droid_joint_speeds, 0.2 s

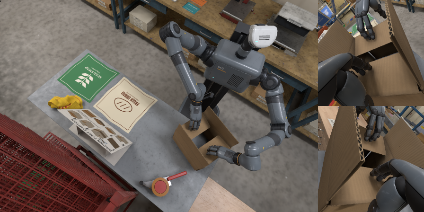R joints -48 145 54 126 -96 35 -121, 417 -71 205, -3 0 -100, 90 43 -2, 96, tips 16 -13 122, 29 106 123, 6 108 125, -18 107 121. L joints 44 48 -25 101 96 -90 -46, 552 141 207, 0 -1 -100, 8 100 -1, 96, tips 16 13 122, 29 -106 123, 6 -108 125, -18 -107 121. Torso joints 660. Base. Camera 921 -151 1299, -40 -13 -91, -45 89 7

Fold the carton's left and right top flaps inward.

[-0.01, 0.03, -0.01, 0.01, -0.05, -0.01, 0.06, 0.00, 0.000, 0.000, 0.000, 0.000, 0.000, 0.000, 0.000, -0.008, 0.000, 0.000, 0.000, 0.000, -0.03, 0.01, 0.00, 0.01, -0.01, 0.01, -0.02, 0.00, 0.000, 0.000, 0.000, 0.000, 0.000, 0.000, 0.000, 0.000, 0.000, 0.000, 0.000, 0.000, 0.000, 0.000, 0.000, 0.00]
